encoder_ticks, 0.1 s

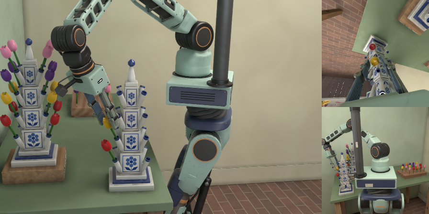R joints -47 54 32 73 -20 87 17, 223 438 239, -23 -41 -88, 88 -47 -1, 42. Torso joints 424. Base. Camera -147 1579 643, 17 -94 -29, -98 -19 3
1516,2658,2415,2883,1826,3041,2247,42,424,0,0,2048

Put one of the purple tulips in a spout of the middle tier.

1515,2658,2415,2875,1827,3049,2246,42,424,0,0,2048
